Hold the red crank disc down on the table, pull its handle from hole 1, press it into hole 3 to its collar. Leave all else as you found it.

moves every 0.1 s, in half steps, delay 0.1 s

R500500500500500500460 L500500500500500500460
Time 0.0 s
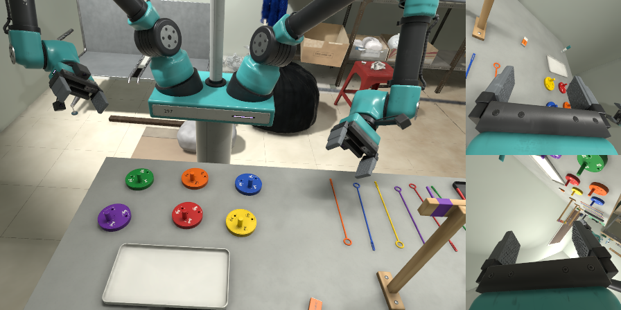C541 R413600409558524422550564558094 L571607372453523415424441527094

R513506494501492510460 L484504498505508491460
R532516483505480523460 L455510494511520480460
R552528470507468535460 L426516488514534468460
R569536460506458546460 L403522485514544456460
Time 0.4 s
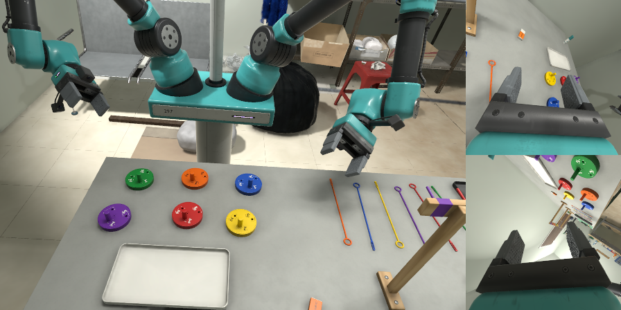C541 R418602407563533430536568564072 L564608371447533422421448532067

R578540455503454550460 L389526483511548452460
R582542452499452551460 L384528482505550453467
R584544450494452545460 L382528480500552456500
R586542449491452540460 L380528479494554460500
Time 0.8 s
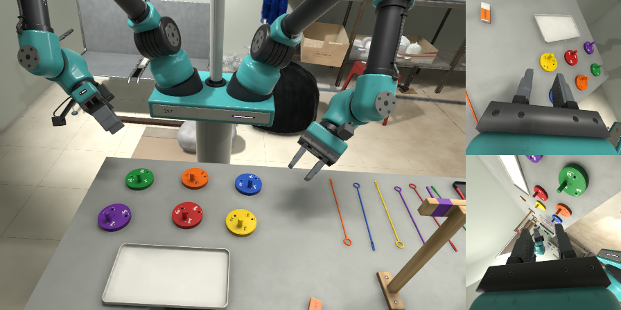C541 R435611397567558454485571568036 L539614367438558447424474560031

R584542452490452532500 L382528480491554467500
R584544452490452526500 L382530482492554473500
R582546452489454522500 L382532482493552479500
R582546450488454518500 L384536482494552483500
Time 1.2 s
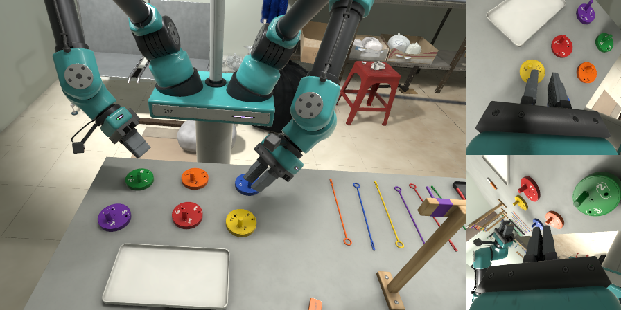C541 R454621386566571473447568550000 L513621363435570469451493587021

R578544453492456513500 L391538483494550487500
R571544460493460509500 L399538484497546490500
R562540465493468507500 L415534486499538494500
R546534471492476503500 L434530489499530496500
